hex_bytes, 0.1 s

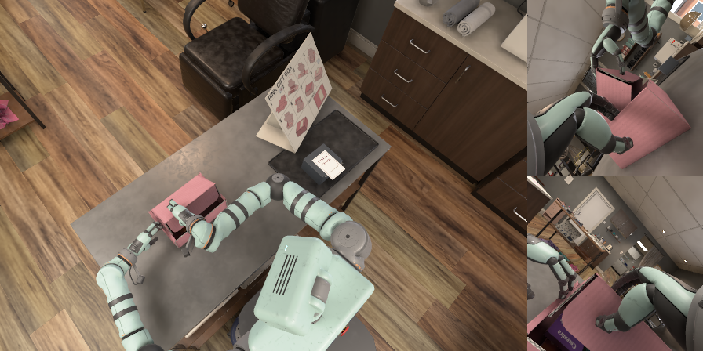R -247 1091 417, -34 88 35, -61 -48 63, 46, tips 13 9 104, 18 67 105, 4 68 105. L -325 1180 377, 37 71 60, -37 70 -61, 43, tips 13 -13 104, 18 -68 106, 3 -69 105. Base. Camera 1252, 4 89 46, 100 -4 0

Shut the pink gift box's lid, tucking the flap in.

7FD7BD8297207F77F975F800800800800800800800800800800800800800800800A9E8008008008008008007FC80F7FB800800800
